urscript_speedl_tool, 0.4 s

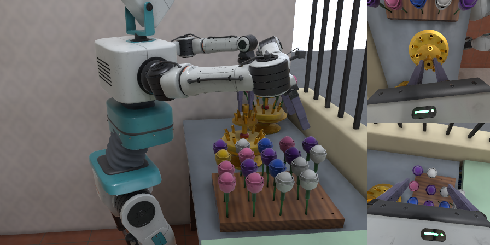R 370 414 1072, 42 91 1, 2 0 -100, 128. L 237 460 1328, 0 100 0, -98 0 -19, 32. Base. Camera 704, -1 36 93, 100 3 0

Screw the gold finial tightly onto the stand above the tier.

speedl(in_tool([0.000, 0.000, 0.000, 0.00, 0.00, 0.00]), a=5) # right
rq_move(0) # right
speedl(in_tool([0.001, 0.001, 0.000, 0.00, -0.01, 1.94]), a=5) # left
rq_move(214) # left
set_base([0.000, 0.000, 0.000])
